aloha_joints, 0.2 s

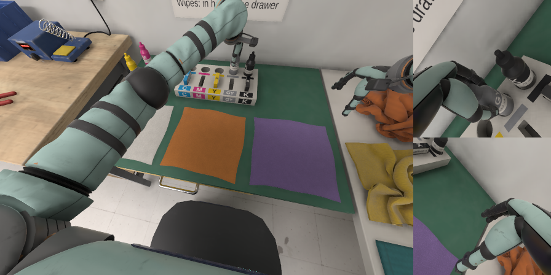R joints 123 96 -106 125 -126 65 -135, 520 -292 941, 0 0 -100, 100 0 0, 81, tips 13 -8 104, 18 86 105, 3 86 106. L joints 94 15 -40 43 64 -82 52, 736 3 889, -1 0 -100, -98 21 1, 28, tips 13 -17 105, 18 -58 105, 4 -58 105. Torso joints 150. Base. Head 10 48. Camera 198 12 1240, 45 12 -89, 17 -98 -5
[1.633, 0.264, -0.702, 0.749, 1.115, -1.438, 0.903, 0.35, 0.013, -0.017, 0.105, 0.018, -0.058, 0.105, 0.004, -0.058, 0.105, 2.142, 1.671, -1.856, 2.187, -2.207, 1.140, -2.349, 1.00, 0.013, -0.008, 0.104, 0.018, 0.086, 0.105, 0.003, 0.086, 0.106, 0.150, 0.000, 0.000, 0.000, 0.174, 0.839]

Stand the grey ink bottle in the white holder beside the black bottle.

[1.624, 0.264, -0.704, 0.753, 1.108, -1.430, 0.903, 0.17, 0.014, -0.035, 0.100, 0.017, -0.047, 0.102, 0.004, -0.051, 0.103, 2.142, 1.671, -1.856, 2.187, -2.207, 1.140, -2.349, 1.00, 0.013, -0.008, 0.104, 0.018, 0.086, 0.106, 0.003, 0.086, 0.105, 0.150, 0.000, 0.000, 0.000, 0.174, 0.840]
